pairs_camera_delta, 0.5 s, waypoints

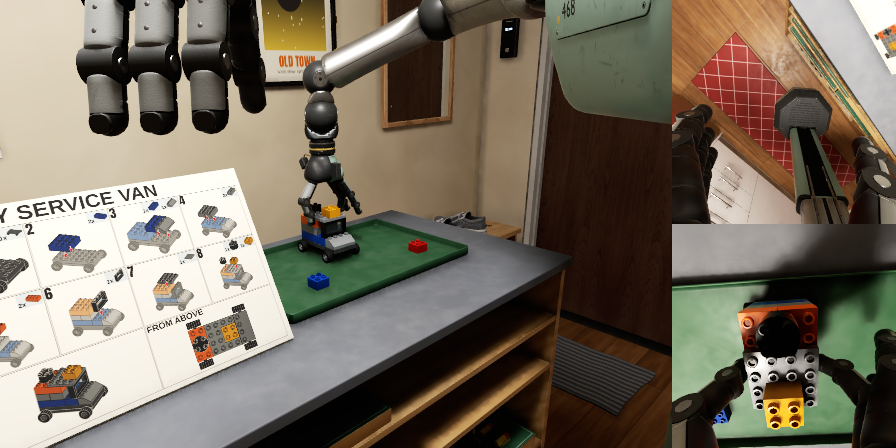R -27 -20 1092, 3 96 29, 78 -21 60, 57, tips 0 -39 144, 23 88 141, 0 35 146, -23 87 141. L -69 -76 267, 3 96 29, 10 -29 95, 126, tips 0 76 145, 23 -74 147, 0 -74 147, -23 -74 147. Base. Camera 397, -4 -96 -29

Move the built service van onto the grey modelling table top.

R: position x=+1 y=-16 z=-12 grip=-15 thumb thumb_x=+0 thumb_y=+31 thumb_z=-9 index index_x=+0 index_y=-4 index_z=+3 middle middle_x=+0 middle_y=-41 middle_z=-16 ring ring_x=+0 ring_y=-7 ring_z=+3 | L: position x=+0 y=+0 z=+0 rotation rx=-0.1 ry=+0.0 rz=+0.0 | base forward=+0 left=+0 turn_left=+0.0
